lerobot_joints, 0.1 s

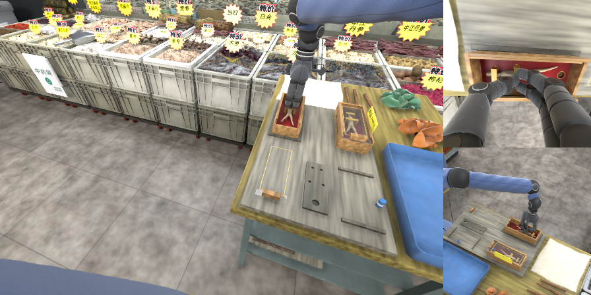R joints 114 -12 -126 56 -71 45 -36, 883 199 80, -6 -2 -100, -97 -22 6, 0, tips 0 -7 175, 15 7 178, -15 7 177. Torso joints 501. Base. Camera 121 44 522, 61 40 -69, 55 -84 0
{"j1.pos": 114.1, "j2.pos": -11.9, "j3.pos": -125.7, "j4.pos": 56.3, "j5.pos": -71.1, "j6.pos": 44.6, "j7.pos": -35.9, "grip.pos": 0, "thumb_x.pos": 0.0, "thumb_y.pos": -6.5, "thumb_z.pos": 175.0, "index_x.pos": 15.2, "index_y.pos": 6.8, "index_z.pos": 177.5, "middle_x.pos": -15.2, "middle_y.pos": 7.0, "middle_z.pos": 177.2, "t1.pos": 501.0, "forward.pos": 0.0, "left.pos": 0.0, "turn_left.pos": 0.0}

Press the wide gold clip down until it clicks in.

{"j1.pos": 113.6, "j2.pos": -11.8, "j3.pos": -125.7, "j4.pos": 56.4, "j5.pos": -70.9, "j6.pos": 44.5, "j7.pos": -35.9, "grip.pos": 0, "thumb_x.pos": 0.0, "thumb_y.pos": 14.5, "thumb_z.pos": 163.0, "index_x.pos": 15.2, "index_y.pos": -12.2, "index_z.pos": 168.5, "middle_x.pos": -15.2, "middle_y.pos": -11.0, "middle_z.pos": 169.2, "t1.pos": 499.6, "forward.pos": 0.0, "left.pos": -0.1, "turn_left.pos": 0.0}
